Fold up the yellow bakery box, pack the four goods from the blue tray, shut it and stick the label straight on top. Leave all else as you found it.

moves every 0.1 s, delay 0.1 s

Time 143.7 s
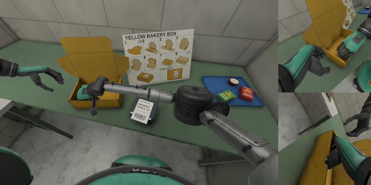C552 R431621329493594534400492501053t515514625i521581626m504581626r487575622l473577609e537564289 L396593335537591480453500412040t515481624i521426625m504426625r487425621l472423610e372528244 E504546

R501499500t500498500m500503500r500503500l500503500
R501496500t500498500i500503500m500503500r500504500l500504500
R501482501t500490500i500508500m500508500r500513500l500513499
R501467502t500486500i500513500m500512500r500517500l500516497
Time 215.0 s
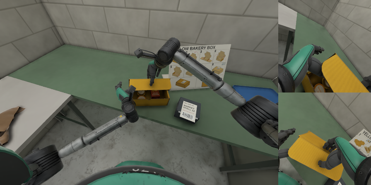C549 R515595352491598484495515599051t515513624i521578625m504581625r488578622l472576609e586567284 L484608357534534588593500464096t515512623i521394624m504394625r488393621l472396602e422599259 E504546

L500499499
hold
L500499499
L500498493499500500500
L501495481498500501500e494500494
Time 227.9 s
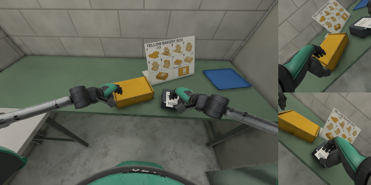C549 R545610327487597519482479596029t515525624i521569625m504569625r488570622l472572609e622557242 L470608333515597517468521407060t515491624i521416625m504415625r488415622l473416611e380558260 E504546

B493521426
B493519430
B493517438
B495514448
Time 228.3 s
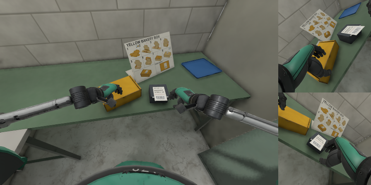C549 R545610327488597519482479596029t515525624i521569625m504569625r488570622l472572609e623557242 L470608333515597517468521407060t515491624i521416625m504415625r488415622l473416611e381558260 E504546

B496511460
B497507473
B498503487
hold
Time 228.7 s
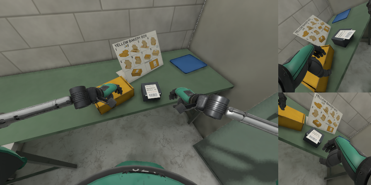C549 R545610326488597519482479596029t515525624i521569625m504569625r488570622l472572609e623557242 L470608333515597517468521407060t515491624i521416625m504415625r488415622l473416611e381558260 E504546

hold
hold
hold
hold
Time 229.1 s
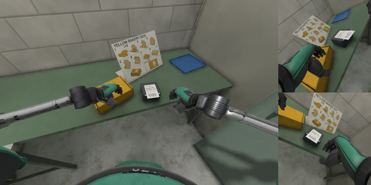C549 R545610326487597519482479596029t515525624i521569625m504569625r488570622l472572609e623557242 L470608333515597517468521407060t515491624i521416625m504415625r488415622l473416611e380558260 E504546

hold
R497501498500498500500
R492502495499495501500
R484503491498490503500
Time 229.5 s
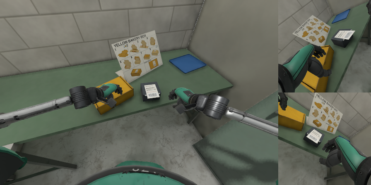C549 R543611326486597518479479595029t515525624i521569625m504569625r488570622l472572609e622558242 L470608333515597517468521407060t515491624i521416625m504415625r488415622l473416611e380558260 E504546

R476504488497486505500
R470503484498482506500
R465500481499480508500
R461496478501478511500e497507501
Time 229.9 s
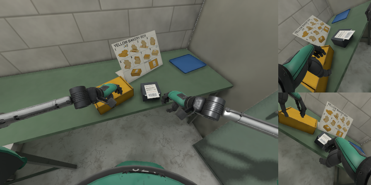C549 R531612319475596510458479588029t515525624i521569625m504569625r488570622l472572609e622559243 L470608333515597517468521407060t515491624i521416625m504415625r488415622l473416611e380558260 E504546

R458491478504477515500e496508501
R458484479507478518500e496507502
R460477484510482520500e496507504
R463472489512486522500e496508504
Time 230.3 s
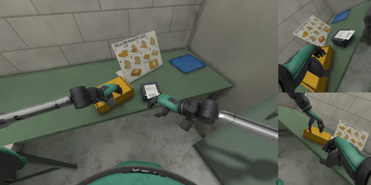C549 R512606310450586507440460570029t515525624i521569625m504569625r488570622l472572609e620562244 L470608333515597517468521407060t515491624i521416625m504415625r488415622l473416611e380558260 E504546

R469468496515492523500e495508505
R478467505516500523500e495507504
R487469513516507521500e495508505
R496473521515513517500e495508505
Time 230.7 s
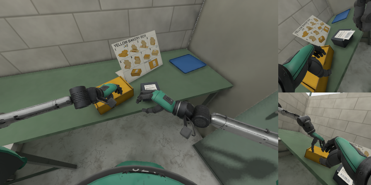C549 R501591312426563522456429555029t515525624i521569625m504569625r488570622l472572609e618565246 L470608333515597517468521407060t515491624i521416625m504415625r488415622l473416611e381558260 E504546

R506482528513520512500e494508505
R514492532510525507500e494508504
R520504532505527501500e494508504
R525515529501528496500e494508504
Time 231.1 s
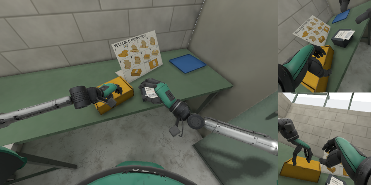C549 R506587326432550554482417553029t515525624i521569625m504569625r488570622l472572609e616568248 L470608333515597517468521407060t515491624i521416625m504415625r488415622l473416611e380558260 E504546

R529523525498527491500
R529529519494525488500
R528532512492522486500
R525533506491518485500
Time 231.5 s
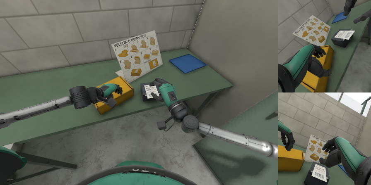C549 R519598335462561569491423563029t515525624i521569625m504569625r488570622l472572609e614571249 L470608333515597517468521407060t515491624i521416625m504415625r488415622l473416611e380558260 E504546

R522531502490515486500
R519526499491512487500
R514520497492508490500
R509513497494505493500
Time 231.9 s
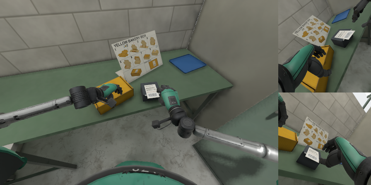C549 R528610335486574565490433574029t515525624i521569625m504569625r488570622l472572609e613572249 L470608333515597517468521407060t515491624i521416625m504415625r488415622l473416611e381558260 E504546

R505507499497502496500
hold
R500500500
hold
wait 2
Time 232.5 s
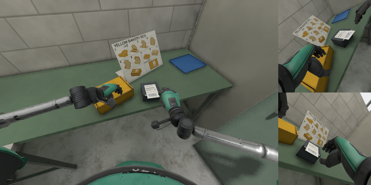C549 R529612334490577564489436576029t515525624i521569625m504569625r488570622l472572609e613572250 L470608333515597517468521407060t515491624i521416625m504415625r488415622l473416611e380558260 E504546

R496506502506500501500
R492514503513500502500
R490519503516499503500
R489518503516499503500
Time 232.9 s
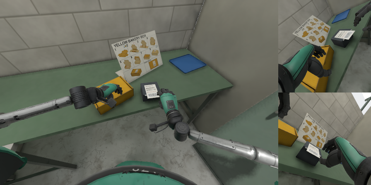C549 R526616336488566574490425566029t515525624i521569625m504569625r488570622l472572609e609578249 L470608333515597517468521407060t515491624i521416625m504415625r488415622l473416611e380558260 E504546

R489518504516499502500
R490517503515499502500
R493511501510499501500
hold
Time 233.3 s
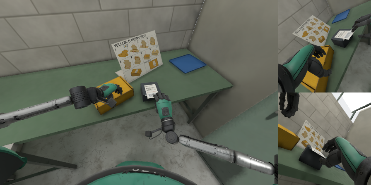C549 R522622337485551585491414550029t515525624i521569625m504569625r488570622l472572609e602585249 L470608333515597517468521407060t515491624i521416625m504415625r488415622l473416611e381558260 E504546

hold
hold
R499501507t500505500i500495500m500496500r500495500l500495500
R497502513
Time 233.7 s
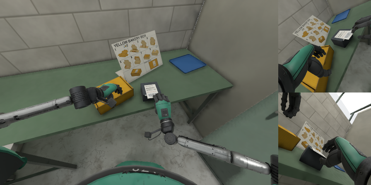C549 R522622338485550585491413549028t515525624i521568625m504568625r488569622l472571609e601586250 L470608333515597517468521407060t515491624i521416625m504415625r488415622l473416611e380558260 E504546

R496503516t500505500i500495500m500496500r500495500l500495500
R496503515t500505500i500495500m500496500r500495500l500495500
R495503515t500504500i500495500m500496500r500495500l500495500e492501511
R496503513500499501500t500505500i500494500m500496500r500495500l500495500
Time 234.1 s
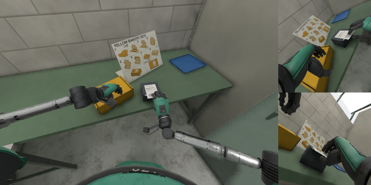C549 R520624344485550585491413549015t515532625i521562626m504563625r488562622l472564609e598587254 L470608333515597517468521407060t515491624i521416625m504415625r488415622l473416611e381558260 E504546

R498502508t500505500i500494500m500496500r500495500l500494500
R500501503500500500500t500505500i500494500m500496500r500495500l500494500
Rt500505500i500494500m500496500r500495500l500494500
Rt500505500i500494500m500496501r500495500l500495500
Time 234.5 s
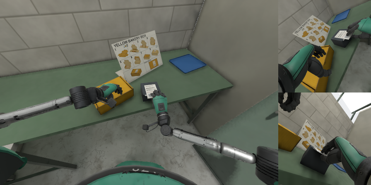C549 R519625347485550585491413549004t515537625i521555626m504558625r488556622l472557609e596587255 L470608333515597517468521407060t515491624i521416625m504415625r488415622l473416611e380558260 E504546

Rt500505499i500499499m500496500r500495500
Rt500506500i500499499m500495500
Rt501510497i500491497m500498499r500497499l500496500
Rt503526488i499481493m500494496r501496498l500495500
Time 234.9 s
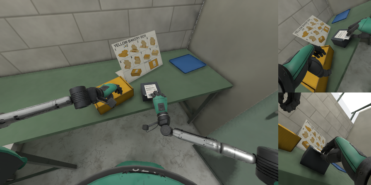C549 R519624346485550585491413549001t515539625i521555626m504555626r487553622l472553610e597587255 L470608333515597517468521407060t515491624i521416625m504415625r488415622l473416611e380558260 E504546

Rt506540476i497473488m501489493r501493497
Rt506541473i495471485m501487493r501492496
Rt505541474m501489494r501493497
Rt506539475l501498499
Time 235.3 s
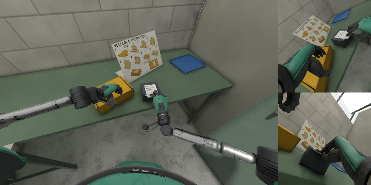C549 R519624347485549586491413548000t515543623i522553626m505554624r487552622l472549610e597587255 L470608333515597517468521407060t515491624i521416625m504415625r488415622l473416611e381558260 E504546

R500502500t507539475r502492497l502498499
R500497499
R500491498r501492496
R502486498498500500500
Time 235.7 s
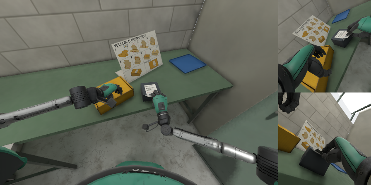C549 R519622347485550585491413549000t515543623i521552626m506553624r488551622l473548609e597586255 L470608333515597517468521407060t515491624i521416625m504415625r488415622l473416611e381558260 E504546

R504482496
R507475497496500500500
R510470498495500499500t508535477i497471484m499488493r501498499
R511467499494500499500t509533479m499484491l499500500
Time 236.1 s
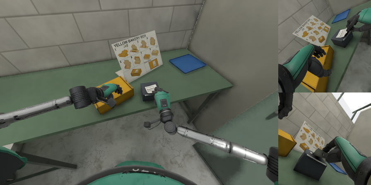C549 R522612346485554583490416553000t513547622i521553626m505557626r489545618l474547609e603582253 L470608333515597517468521407060t515491624i521416625m504415625r488415622l473416611e380558260 E504546

R511468499494500499500e518480500
R511469499495500499500
R510472498495500499500
R506482499
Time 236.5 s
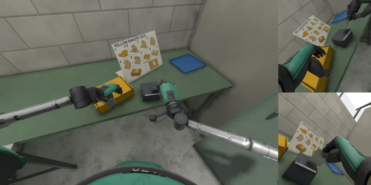C549 R527600345486561578489421560000t512546622i521552626m501556625r489546619l473547609e610574253 L470608333515597517468521407060t515491624i521416625m504415625r488415622l473416611e380558260 E504546

hold
R500499500
hold
hold
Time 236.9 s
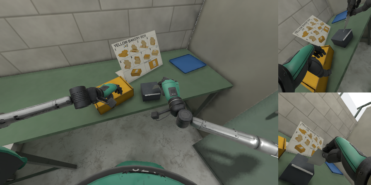C549 R527598345486561578489421560000t513546622i521552626m501556625r489546619l473547609e611573253 L470608333515597517468521407060t515491624i521416625m504415625r488415622l473416611e381558260 E504546

hold
R488497502501493500500 L482499505500502501500
R475494504501486501500 L464499512500504502500
R467492504502482501500 L450499516500505503500
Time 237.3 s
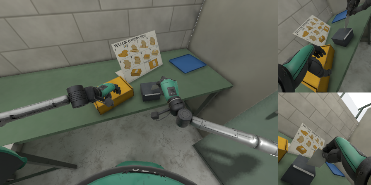C549 R522597346478561577484421559000t513546622i521552626m501556625r489546619l473547609e610573254 L463608336514598516466520408060t515491624i521416625m504415625r488415622l473416611e377553257 E504546

R464492504502481501500t511534479m504484491 L447499517500505503500
R460492506502481501500 L445499517500505504500
R455492508502483501500 L446498517500505504500
R451494510501486501500 L449498517501505503500
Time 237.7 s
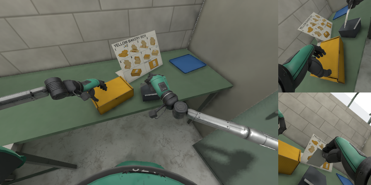C549 R505594348459558570471419550000t513546622i521552626m501556625r489546619l473547609e606574261 L440607343510598515458518411060t515491624i521416625m504415625r488415622l473416611e373541251 E504546

R449496512501490500500 L456499515501504503500
R448497513501494500500 L473500508
R448498513500497500500 L490499503500501501500
R448498513 L499499500
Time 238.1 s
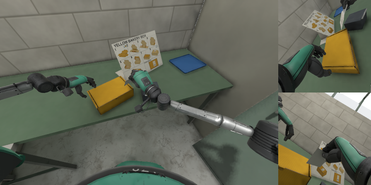C549 R483593353451558566466418546000t513546622i521552626m501556625r489546619l473547609e591577273 L428607346508598516454518413060t515491624i521416625m504415625r488415622l473416611e373538248 E504546

R449499513t511534480i497470483m504483491
R452500512500500500500
R459499511
R475499507
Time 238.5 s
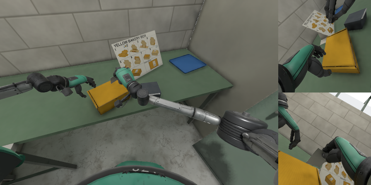C549 R463593358451558565465418546000t513545623i521552626m502555625r489546619l473547609e573579282 L428607347508598516454518413060t515491624i521416625m504415625r488415622l473416611e373538248 E504546

hold
hold
hold
hold
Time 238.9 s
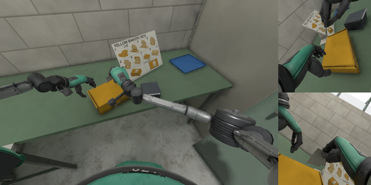C549 R461593359451558565466418546000t513545623i521552626m502555625r489546619l473547609e571579282 L428607347508598516454518413060t515491624i521416625m504415625r488415622l473416611e373538249 E504546

hold
R497512500501502505500
R495524500501504509500
R495529499501504511500
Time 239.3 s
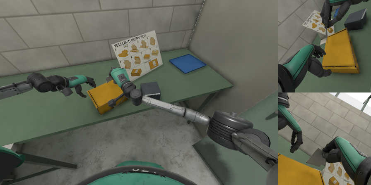C549 R460598359449554567472416546000t513545623i521552626m502555625r489546619l473547609e567584278 L428607346508598516454517413060t515491624i521416625m504415625r488415622l473416611e373538248 E504546

R496525499501503509500
R497521499501502506500
R499517498t511534480m503483490
R503515495
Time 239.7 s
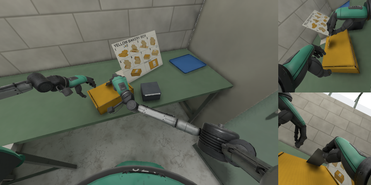C549 R459606358447549569481413546000t513545623i521552626m502555625r489546619l473547609e562589274 L428607347508598516454518413060t515491624i521416625m504415625r488415622l473416611e373538248 E504546

R506514493
R507515492
R506516493
R505517494
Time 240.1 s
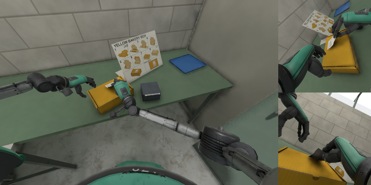C549 R461613355447549569481413546000t513545623i521552626m503555625r489546619l473547609e564591272 L428607347508598516454518413060t515491624i521416625m504415625r488415622l473416611e373538249 E504546

R504515495
R502510497
R501504499e501498503
Rt511533481i498470483m503482489e501498503
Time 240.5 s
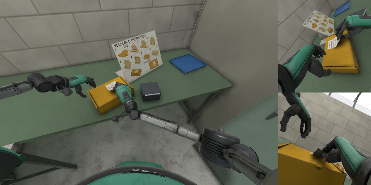C549 R462616354447548569481413546000t513545623i521552626m503556625r489546619l473547609e564591272 L428607347508598516454518413060t515491624i521416625m504415625r488415622l473416611e373538249 E504546

hold
hold
L511504512497504501500
Rt512533481m503481488 L523508524493509502500
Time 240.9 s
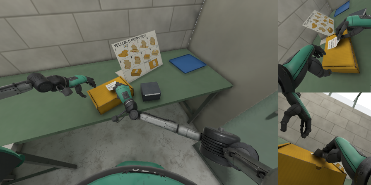C549 R462616354447548569481413546000t513545623i520552626m502556625r489546619l473547609e564591272 L430608348508599514452516414060t515491624i521416625m504416625r488415622l473416611e373541251 E504546

L533511533490512502500
L535511536490513502500
L534511532491512502500e532529546
Rt511532481i498470483m500481489 L528512526493510502500e530518539
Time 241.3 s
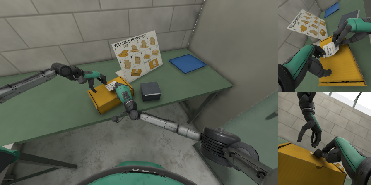C549 R462617354447549569481413546000t514545623i521552626m505556625r489546619l473547609e564591272 L443612361506600498437503423060t515491624i521416625m504416625r488415622l473416611e385557270 E504546

L517512516496506502500
L507514507
L501514502
L500514500
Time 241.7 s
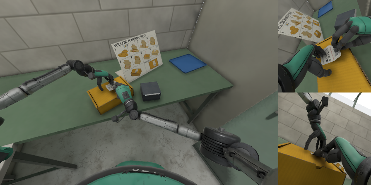C549 R462616354447548569481413546000t514545623i521552626m504556625r489546619l473547609e564591272 L448617365504600495432499426060t515491624i521416625m504416625r488415622l473416611e391561277 E504546

L499510499
L498509499
Lm500497502
L498508499i500499500
Rt509525487i498476488m501485492 Lm500496502
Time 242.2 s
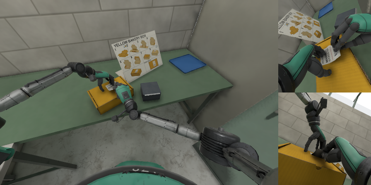C549 R462616354447548569481413546000t514545623i521552626m504556625r489546619l473547609e564591272 L448618366505600497432501426059t515491624i521416625m504418624r488415622l473416611e391561277 E504546

R501503500t503509497i499491497m501495498 L498509499m499495503
R502503499t500499500i500501500m501500500
Ri500501500m501501500r500502500l500502500 L498510499m499494503
R502503499t500497500i500501500m500501500r500503500l500503500 Lm499494503
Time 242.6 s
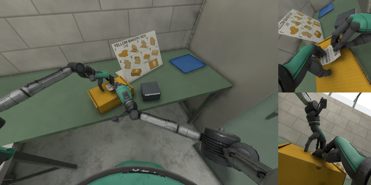C549 R462616354447548569481413546000t514545622i521556627m503558626r489546619l473547609e564591272 L448618366505600497432502426060t515491624i521416625m504417624r488415622l473416611e391561277 E504546

R502502499t500496500i500500499m500501499r500503500l500504500 Lm499494503
R502502499t500491501i500505499m501504499r500508501l499507500
R502502500t501482501i500513498m501511498r499514502l499515501 Lm499495503
R501502500t501478502i500513498m501511499r499511502l500515501 L498510498
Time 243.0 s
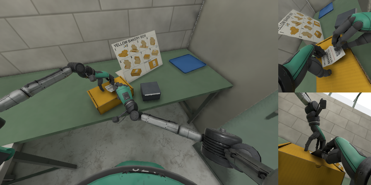C549 R463617353447549569481413546005t515542622i521561626m504563625r489555620l472556609e565591272 L448618366506600498433502426061t515491624i521415625m504415625r488415622l473416611e391561277 E504546

R501502500i500507499m500505500r499511502l500511500
Rt500495501i500500501m500499501l501506500
Rt500502501i500498501m500497501
Rr500502500
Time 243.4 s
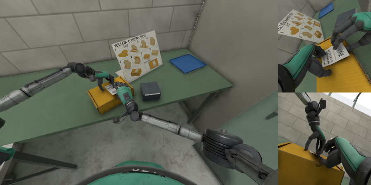C549 R463617353447549569481413546027t515525624i521567626m504568625r488566622l472568609e565591271 L448618366506600498433502426061t515491624i521415625m504414625r488415622l473416611e391561276 E504546

Lm500497502
Rm500499500
Lm500498502
hold
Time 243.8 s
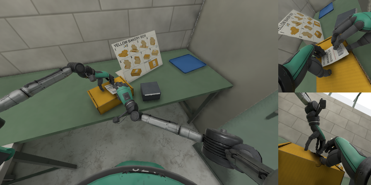C549 R463617353447549569481413546025t515527625i521567626m504566626r488567621l473568610e565591271 L448618366506600498433502426061t515491624i521415625m504414625r488415622l473416611e391561276 E504546

hold
hold
Lm500499502
R499501502
hold
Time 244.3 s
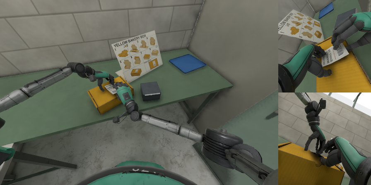C549 R463617353447549569481413546024t515527625i521567626m504566626r488567621l473568610e565591271 L448618366506600498433502426061t515491624i521415625m504414625r488415622l473416611e391561276 E504546

R499501502
Lm500499502
Lm500500502
L498509498
